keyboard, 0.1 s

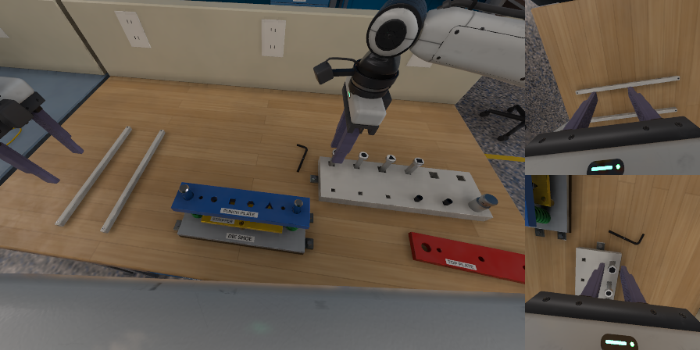R 182 374 322, 0 100 0, 14 0 99, 38. L -450 362 276, 0 100 0, 14 0 99, 73. Camera 450, 0 83 56, 100 0 0

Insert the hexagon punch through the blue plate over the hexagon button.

R> x36
